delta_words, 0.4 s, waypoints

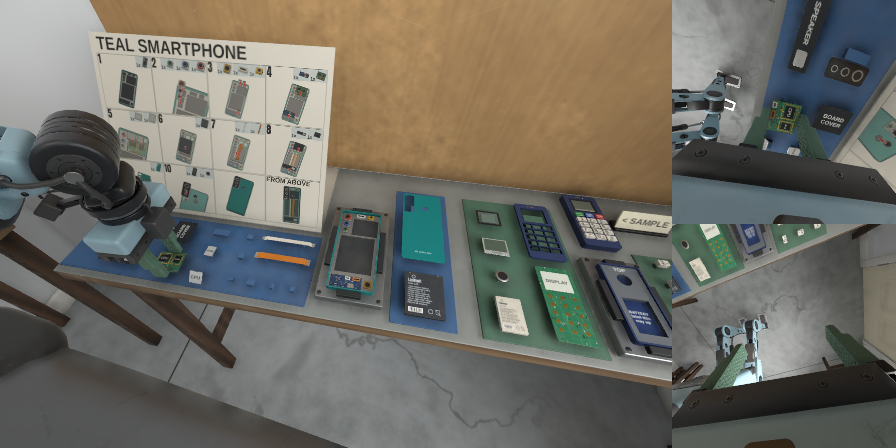R 433 128 -50, 0 100 0, 96 0 -28, 110. L -281 393 255, -1 100 0, 11 0 99, 37. Base. Head 16 50. Camera 414, 0 77 64, 100 0 0

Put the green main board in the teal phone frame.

R right 0 L right 58 up 21 away 12 tipaway 0 close 2 B500500500
